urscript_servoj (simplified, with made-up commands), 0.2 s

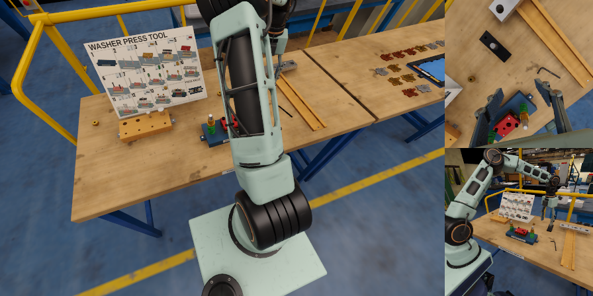R joints -1 43 -47 81 33 69 -20, 529 -265 149, 1 0 -100, -49 -87 0, 82. Torso joints 383. Base. Camera -15 112 625, 50 -18 -85, -34 -94 0
servoj([-0.0235, 0.7571, -0.8259, 1.4184, 0.5707, 1.2067, -0.3512])
rq_move(104)
set_torso([0.383])
set_base([0.000, 0.000, 0.0000])

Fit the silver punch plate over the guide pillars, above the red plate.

servoj([-0.0215, 0.7589, -0.8250, 1.4157, 0.5713, 1.2077, -0.3521])
set_base([0.008, -0.011, 0.0000])
